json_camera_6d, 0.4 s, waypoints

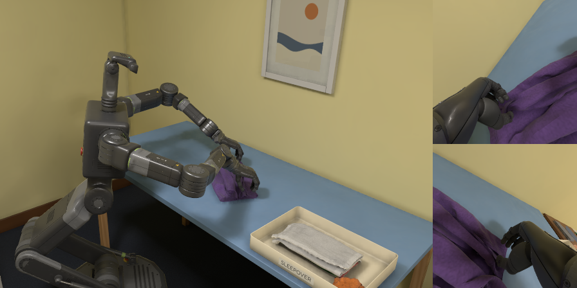R 138 196 1829, 10 90 42, 98 -17 13, 26, tips 15 26 124, 21 68 125, 4 67 125, -13 68 121, -27 70 109. L 88 85 2071, 10 90 42, -98 17 -13, 26, tips 15 -26 124, 21 -67 125, 4 -68 125, -12 -68 122, -28 -70 109. Base. Camera 1721, 3 -92 -40
{"right": {"position": [0.138, 0.196, 1.829], "rotation": [-0.191, -0.395, 0.899, 0.976, -0.174, 0.131], "gripper": 0.026, "thumb": [0.015, 0.026, 0.124], "index": [0.021, 0.068, 0.125], "middle": [0.004, 0.067, 0.125], "ring": [-0.013, 0.068, 0.121], "little": [-0.027, 0.070, 0.109]}, "left": {"position": [0.088, 0.085, 2.071], "rotation": [0.192, 0.397, -0.898, -0.976, 0.173, -0.133], "gripper": 0.026, "thumb": [0.015, -0.026, 0.124], "index": [0.021, -0.067, 0.125], "middle": [0.004, -0.068, 0.125], "ring": [-0.012, -0.068, 0.122], "little": [-0.028, -0.070, 0.109]}, "base": [0.000, 0.000, 0.000]}

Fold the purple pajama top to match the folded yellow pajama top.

{"right": {"position": [0.112, 0.186, 1.816], "rotation": [-0.190, -0.394, 0.899, 0.949, 0.160, 0.271], "gripper": 0.026, "thumb": [0.015, 0.025, 0.124], "index": [0.021, 0.068, 0.125], "middle": [0.004, 0.068, 0.125], "ring": [-0.013, 0.068, 0.122], "little": [-0.028, 0.070, 0.109]}, "left": {"position": [0.066, 0.067, 2.059], "rotation": [0.193, 0.394, -0.899, -0.967, -0.077, -0.241], "gripper": 0.026, "thumb": [0.015, -0.026, 0.124], "index": [0.021, -0.068, 0.125], "middle": [0.004, -0.068, 0.125], "ring": [-0.012, -0.068, 0.122], "little": [-0.027, -0.070, 0.110]}, "base": [0.000, 0.000, 0.000]}
